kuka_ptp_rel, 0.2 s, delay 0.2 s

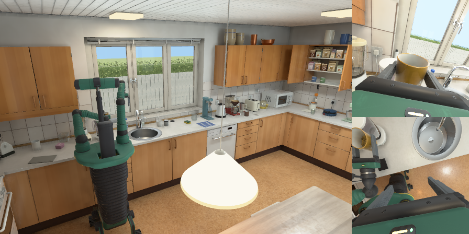R joints 23 5 3 62 0 113 -20, 376 -312 495, 0 0 -100, 0 -100 0, 110. L joints 7 48 73 111 39 -75 115, 598 -137 341, 97 -18 -14, -18 -98 0, 78. Torso joints 657. Base. Camera -2132 328 1161, 84 -44 -30, -47 -88 -1

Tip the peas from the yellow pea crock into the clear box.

R: PTP_REL {A1 0.08, A2 0.08, A3 -0.06, A4 -0.05, A5 0.03, A6 -0.01, A7 -0.13}
L: PTP_REL {A1 -0.15, A2 0.06, A3 -0.07, A4 -0.14, A5 0.01, A6 -0.01, A7 -0.08}
L: GRIP(65.8)
SET_base({forward 8.4, left 22.2, turn_left 0.02})
